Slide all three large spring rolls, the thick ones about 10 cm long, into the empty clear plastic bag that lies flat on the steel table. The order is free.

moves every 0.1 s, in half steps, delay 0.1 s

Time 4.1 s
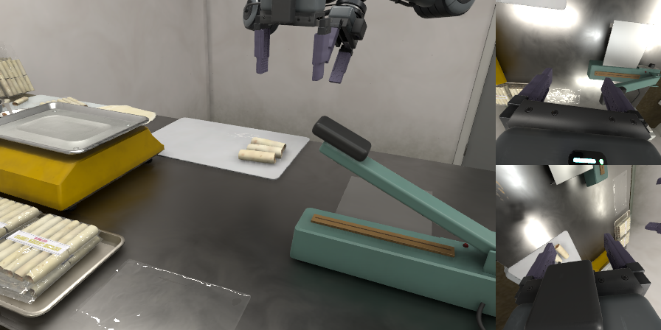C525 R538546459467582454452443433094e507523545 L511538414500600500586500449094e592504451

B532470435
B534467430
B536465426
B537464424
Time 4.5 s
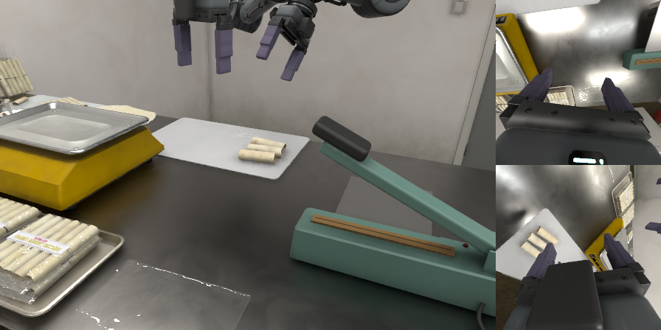C525 R507546467458582461439443445094e495523557 L471538428500600500574500432094e560504448

B536464424
B535465426
B534467429
B532469434
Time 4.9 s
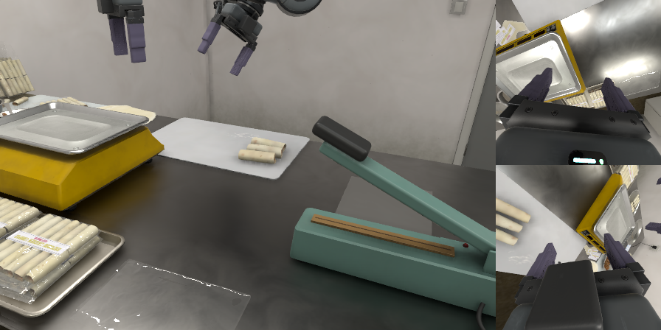C525 R475546484450582472428443460094e484523574 L430538454500600500556500417094e521504453

B529472441
B525477449
B521481458
B516486468
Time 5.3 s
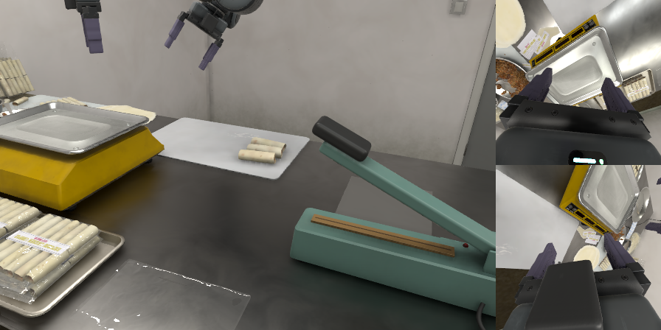C525 R454546501446582482422443474094e478523589 L404538480500600500540500408094e492504463

B511491479
B505496490
hold
hold
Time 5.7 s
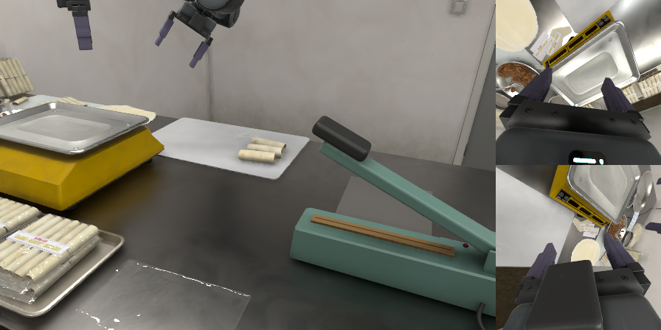C525 R448546506445582485421443478094e476523595 L397538488500600500535500406094e482504468

hold
hold
hold
hold
L498500498
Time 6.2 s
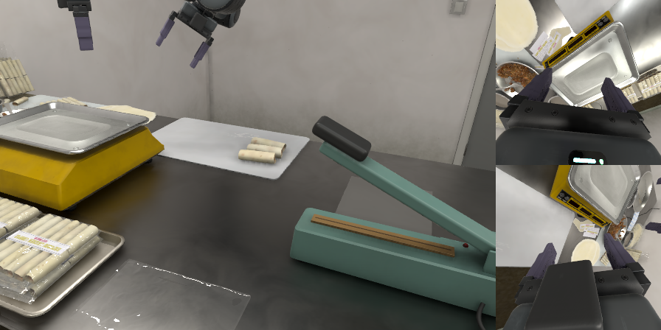C525 R448546506445582485421443478094e477523594 L398538488500600500535500406094e482504468

L492502488495502503500
L481504472488504510500
L469506453481506514500
L457506438476508520500
